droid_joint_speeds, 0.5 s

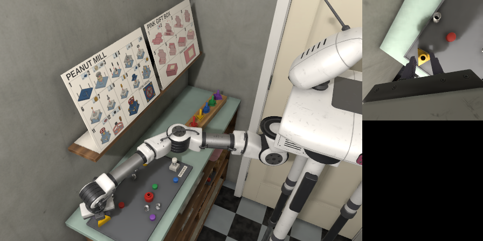R joints -17 95 -99 57 -97 92 -65, 761 428 58, 23 -20 -95, -65 -76 0, 35. Torso joints 609. Base. Camera 233 817 1015, 34 -69 -64, -90 -44 1

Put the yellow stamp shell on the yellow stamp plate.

[0.00, -0.02, -0.01, 0.00, -0.01, -0.02, 0.01, 1.00, 0.000, 0.000, 0.000, 0.000]
